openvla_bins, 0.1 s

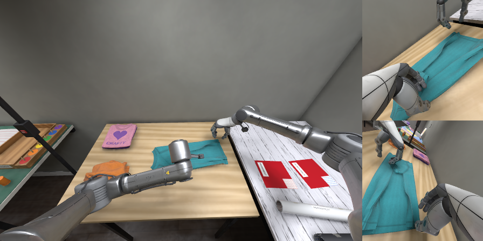R 234 97 803, 0 76 65, -92 -25 29, 30, tips 15 27 134, 25 74 135, 7 74 135, -11 75 131. L 5 229 692, 2 85 53, 8 53 -85, 31, tips 15 -27 134, 25 -74 135, 6 -74 135, -12 -75 131. Base. Camera 676, 0 -76 -65

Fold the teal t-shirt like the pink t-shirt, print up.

128 127 129 127 124 125 74 128 128 128 128 128 128 128 128 128 128 128 128 132 123 123 131 133 134 77 128 128 128 128 128 128 128 128 128 128 128 128 128 128 128
